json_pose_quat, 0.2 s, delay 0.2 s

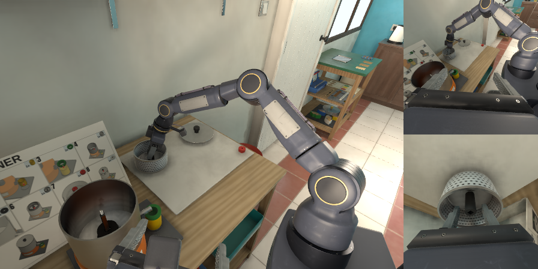R 669 -372 69, 35 14 -93, -35 93 0, 52. L 363 103 368, 12 -88 -47, -99 -6 -14, 110. Base. Camera 303 266 689, 19 -79 -59, -96 -27 5
{"right": {"position": [0.669, -0.372, 0.069], "rotation": [0.189, -0.177, 0.965, 0.036], "gripper": 0.052}, "left": {"position": [0.363, 0.103, 0.368], "rotation": [0.307, 0.599, -0.612, 0.415], "gripper": 0.110}, "base": [0.000, 0.000, 0.000]}

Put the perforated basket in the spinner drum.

{"right": {"position": [0.670, -0.372, 0.061], "rotation": [0.189, -0.176, 0.965, 0.036], "gripper": 0.033}, "left": {"rotation": [0.307, 0.599, -0.612, 0.416]}}
